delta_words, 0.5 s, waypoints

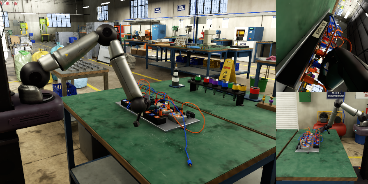R 108 422 1188, 81 32 49, -52 -1 86, 0, tips 17 39 107, 19 55 109, 7 45 62, -10 44 56, -22 42 51. Base. Camera 510, 0 27 96, 100 0 0

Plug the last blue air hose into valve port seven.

R left 1 down 18 near 5 tipnear 1 tipleft 1t505526479i507474477m500500500r500500500l500500499 B500500500
